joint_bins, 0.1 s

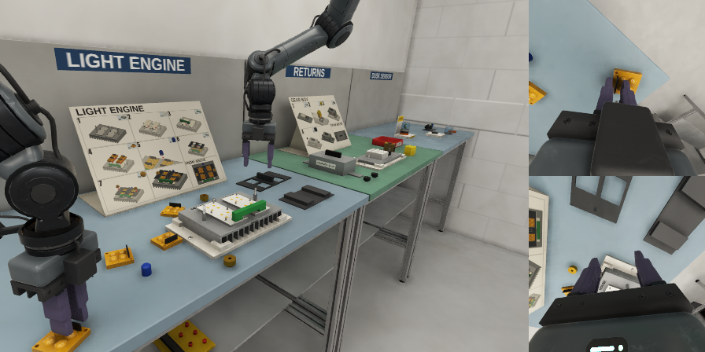R joints 47 41 -97 104 -59 -38 18, 292 -183 115, 0 0 -100, -81 -59 0, 61. L joints 36 66 -122 100 -7 -29 -47, 119 397 29, 0 0 -100, -46 89 0, 17. Torso joints 742. Base. Camera -316 488 381, 62 -72 -32, -74 -67 5

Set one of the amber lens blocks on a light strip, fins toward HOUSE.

128 128 128 128 128 128 128 165 128 128 128 128 128 128 128 0 128 128 128 128
